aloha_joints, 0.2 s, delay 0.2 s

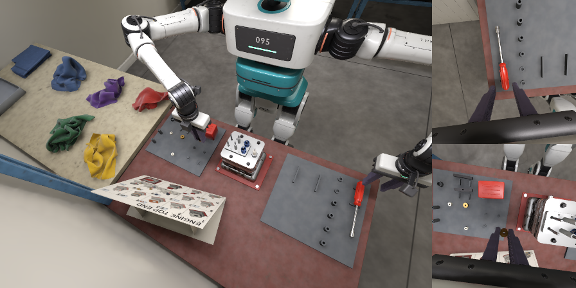R joints 108 31 -109 100 -76 79 65, 455 -128 180, 0 -1 -100, 0 100 -1, 20. L joints 77 94 -83 107 89 -83 -165, 342 507 122, 0 0 -100, 5 -100 0, 44. Torso joints 378. Base. Camera 724 209 866, -35 -34 -88, -47 87 -15
[1.336, 1.648, -1.457, 1.865, 1.553, -1.448, -2.871, 0.34, 1.892, 0.545, -1.903, 1.751, -1.328, 1.374, 1.136, 0.16, 0.378, 0.000, 0.000, 0.000]

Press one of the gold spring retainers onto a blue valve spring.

[1.334, 1.649, -1.459, 1.864, 1.553, -1.444, -2.873, 0.34, 1.963, 0.295, -1.805, 1.672, -1.205, 1.430, 1.306, 0.00, 0.379, 0.000, 0.000, 0.000]
